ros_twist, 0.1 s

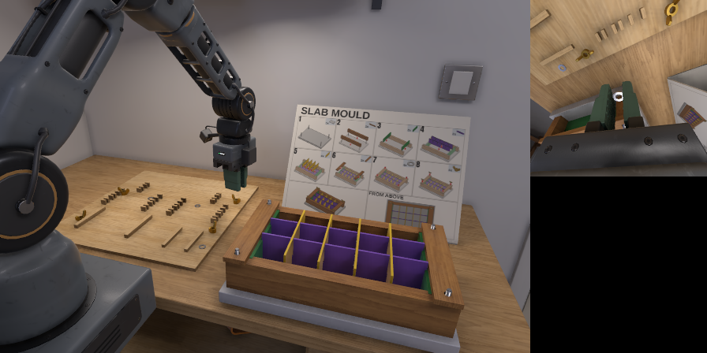R 508 -113 121, 0 0 -100, 97 -24 0, 14. Base. Camera -201 -400 463, 88 27 -39, 30 -96 1

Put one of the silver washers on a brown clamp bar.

twist: {linear: {x: -0.067, y: -0.203, z: 0.061}, angular: {x: -0.01, y: 0.00, z: 0.07}}
gripper: {position: 0.000}
cmd_vel: {linear: {x: 0.000, y: 0.000}, angular: {z: 0.00}}
